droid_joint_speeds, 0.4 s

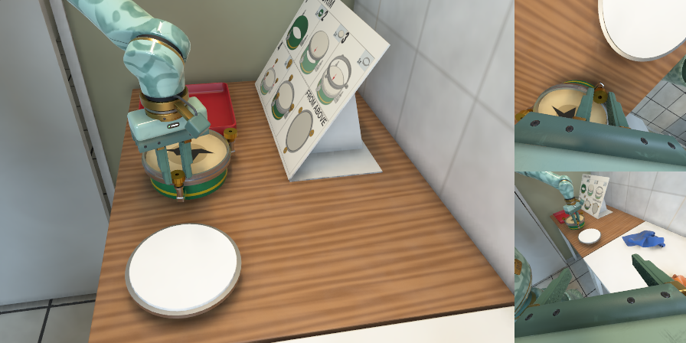R joints -3 49 7 136 -110 74 -63, 361 -187 276, 35 81 -47, 94 -34 11, 110. L joints 79 65 -103 97 -123 75 -47, 426 392 80, 1 1 -100, -88 -48 -1, 24. Torso joints 389. Base. Camera 570 -142 504, -1 79 -62, 100 2 0

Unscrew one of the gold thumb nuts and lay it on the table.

[0.00, 0.00, 0.00, 0.00, 0.00, 0.00, 0.00, 0.00, -0.21, 0.01, 0.28, -0.01, -0.10, 0.11, 1.94, 0.86, 0.000, 0.000, 0.000, 0.000]
